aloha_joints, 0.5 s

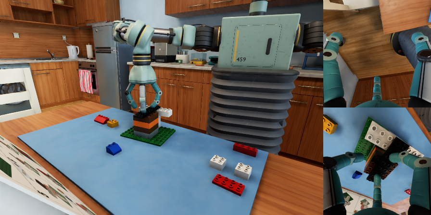R joints 103 69 -108 118 -118 98 115, 402 -358 855, 0 2 -100, 12 99 2, 57, tips 0 -38 140, 31 18 140, -31 19 140. L joints 112 50 -96 95 -118 123 -87, 496 302 1010, 0 0 -100, 0 -100 0, 142, tips 0 82 147, 71 -41 147, -71 -41 147. Torso joints 276. Base. Camera 945 -98 1050, -90 -32 -31, -34 94 0
[1.949, 0.865, -1.675, 1.650, -2.060, 2.155, -1.526, 1.00, 0.000, 0.082, 0.147, 0.071, -0.041, 0.147, -0.071, -0.041, 0.147, 1.795, 1.210, -1.883, 2.066, -2.067, 1.717, 2.008, 0.40, 0.000, -0.038, 0.140, 0.031, 0.018, 0.140, -0.031, 0.019, 0.140, 0.276, 0.000, 0.000, 0.000]

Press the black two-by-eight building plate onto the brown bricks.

[1.953, 0.869, -1.673, 1.659, -2.060, 2.157, -1.522, 1.00, 0.000, 0.082, 0.147, 0.071, -0.041, 0.147, -0.071, -0.041, 0.147, 1.844, 1.207, -1.870, 2.080, -2.068, 1.794, 1.987, 0.44, 0.000, -0.038, 0.139, 0.033, 0.020, 0.140, -0.034, 0.020, 0.140, 0.276, 0.000, 0.000, 0.000]
